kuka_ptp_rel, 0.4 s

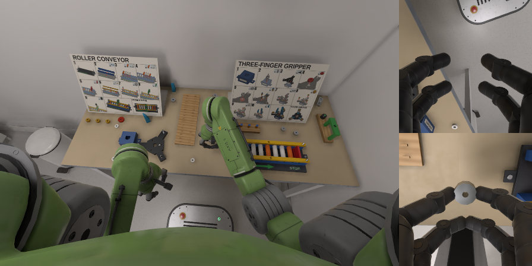R joints -27 -25 71 59 132 132 -113, 418 -20 111, 0 1 -100, 4 -100 -1, 18, tips 19 -17 146, 18 17 146, -18 6 142, -18 -6 142. L joints -7 -65 50 127 60 -147 47, 216 180 150, 0 0 -100, -94 35 0, 33, tips 19 24 147, 18 -25 146, -18 -24 146, -18 24 147. Torso joints 755. Base. Camera 95 5 803, 47 4 -88, 8 -100 0

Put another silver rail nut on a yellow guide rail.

R: PTP_REL {A1 13.01, A2 0.74, A3 -2.73, A4 2.30, A5 -0.10, A6 0.29, A7 10.96}
R: GRIP(3.4)
L: GRIP(33.7)
